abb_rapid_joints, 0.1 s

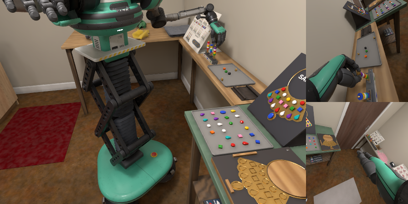R joints 66 111 -33 127 103 -76 25, 342 -377 1263, 0 0 -100, 100 0 0, 30, tips 55 104 74, 27 143 97, 5 153 102, -18 145 97, -40 123 85. L joints -37 34 68 86 83 -82 -67, 157 653 920, 0 0 -100, -98 20 0, 4, tips 15 -37 124, 21 -60 125, 4 -52 124, -12 -51 122, -28 -53 110. Torso joints 353. Base. Camera 799 -507 1334, -62 57 -55, 70 72 -4
T_ROB_R: MoveAbsJ [66.1,110.7,-33.3,126.7,102.6,-75.6,24.7], vmax, fine, tool0;
T_ROB_R: g_MoveTo 29.5;
T_ROB_R: Set_thumb [55.2,103.7,74.4];
T_ROB_R: Set_index [26.6,143.1,97.2];
T_ROB_R: Set_middle [4.5,153.3,102.2];
T_ROB_R: Set_ring [-17.6,144.7,97.3];
T_ROB_R: Set_little [-39.8,122.6,85.3];
T_ROB_L: MoveAbsJ [-37.2,34.1,68.4,85.7,82.5,-81.7,-66.7], vmax, fine, tool0;
T_ROB_L: g_MoveTo 4.0;
T_ROB_L: Set_thumb [14.8,-37.2,123.8];
T_ROB_L: Set_index [21.1,-60.3,125.5];
T_ROB_L: Set_middle [4.1,-52.2,123.8];
T_ROB_L: Set_ring [-12.3,-51.2,121.6];
T_ROB_L: Set_little [-27.6,-53.0,109.6];
Set_torso [352.6];
Set_base [0.0,0.0,0.0];

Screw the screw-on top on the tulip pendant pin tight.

T_ROB_R: g_MoveTo 29.4;
T_ROB_R: Set_index [26.7,143.2,97.1];
T_ROB_R: Set_middle [4.5,153.4,101.3];
T_ROB_R: Set_ring [-17.8,144.4,97.8];
T_ROB_R: Set_little [-39.9,122.6,85.3];
T_ROB_L: MoveAbsJ [-36.2,41.0,65.5,77.0,87.7,-89.7,-82.9], vmax, fine, tool0;
T_ROB_L: g_MoveTo 0.0;
T_ROB_L: Set_thumb [15.8,-46.4,121.0];
T_ROB_L: Set_index [20.5,-51.4,122.5];
T_ROB_L: Set_middle [4.1,-51.7,123.6];
T_ROB_L: Set_little [-27.4,-53.7,109.5];
